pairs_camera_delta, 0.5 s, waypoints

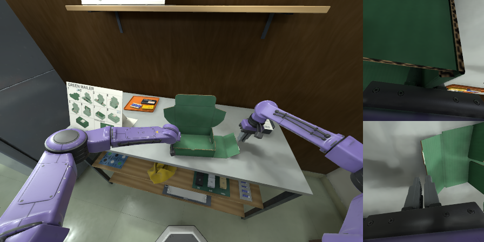R 333 98 672, -16 70 69, -98 -17 -5, 10. L -50 103 749, 2 21 98, -100 -6 4, 13. Base. Head 0 44. Camera 621, 0 -72 -69

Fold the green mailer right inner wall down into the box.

R: position x=+5 y=+44 z=+44 rotation rx=+0.2 ry=+1.3 rz=-2.4 grip=-3 | L: position x=+0 y=+4 z=+6 rotation rx=+1.0 ry=-1.2 rz=+0.9 grip=-6 | base forward=+0 left=+0 turn_left=+0.0 | head pan=+1.0 tilt=+0.0
